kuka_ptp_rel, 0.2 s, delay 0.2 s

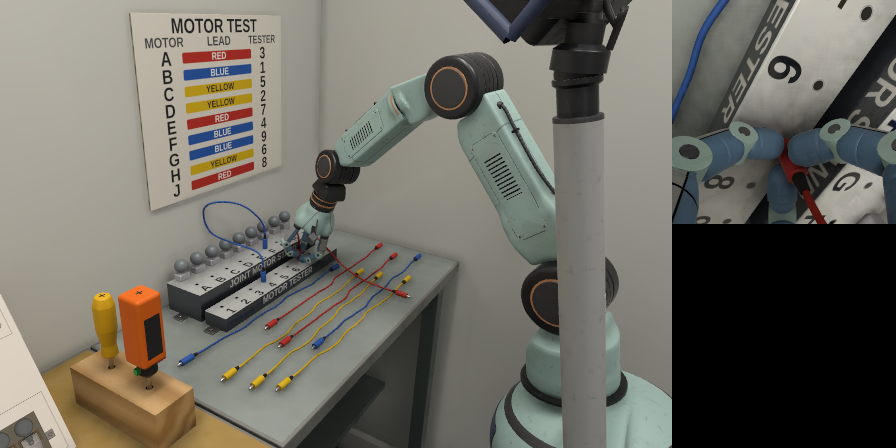R joints 11 20 100 17 28 -24, 559 -84 45, 37 3 -93, 93 0 37, 7, tips 0 -9 142, 11 5 133, -12 6 133. Torso joints 136. Base. Camera -106 853 587, 48 -79 -37, -85 -53 3

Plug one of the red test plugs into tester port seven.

PTP_REL {A1 -0.29, A2 0.76, A3 -2.09, A4 -2.60, A5 2.85, A6 2.73}
GRIP(0.0)
SET_thumb({thumb_x 0.0, thumb_y -2.7, thumb_z 1.1})
SET_index({index_x 9.2, index_y 3.7, index_z 7.8})
SET_middle({middle_x -8.7, middle_y 4.5, middle_z 7.4})
